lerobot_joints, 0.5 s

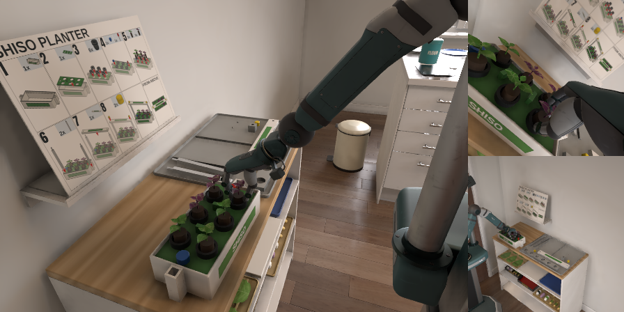R joints -90 27 117 -6 0, 43 557 959, 0 9 -100, -1 100 9, 21, tips 15 28 125, 21 65 125, 4 64 125. Torso joints 649. Base. Camera -524 298 1438, 78 37 -51, 41 -91 -4
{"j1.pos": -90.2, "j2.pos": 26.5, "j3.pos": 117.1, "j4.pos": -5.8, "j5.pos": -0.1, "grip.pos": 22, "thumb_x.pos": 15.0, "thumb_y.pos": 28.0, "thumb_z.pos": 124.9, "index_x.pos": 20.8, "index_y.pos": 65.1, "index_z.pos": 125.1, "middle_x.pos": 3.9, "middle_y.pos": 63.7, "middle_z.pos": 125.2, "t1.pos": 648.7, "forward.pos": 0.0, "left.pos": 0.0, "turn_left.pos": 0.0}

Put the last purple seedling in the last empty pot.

{"j1.pos": -90.3, "j2.pos": 26.5, "j3.pos": 117.2, "j4.pos": -5.8, "j5.pos": -0.1, "grip.pos": 33, "thumb_x.pos": 15.2, "thumb_y.pos": 22.1, "thumb_z.pos": 124.8, "index_x.pos": 20.8, "index_y.pos": 70.9, "index_z.pos": 125.3, "middle_x.pos": 3.9, "middle_y.pos": 70.0, "middle_z.pos": 125.5, "t1.pos": 648.7, "forward.pos": 0.0, "left.pos": 0.0, "turn_left.pos": 0.0}
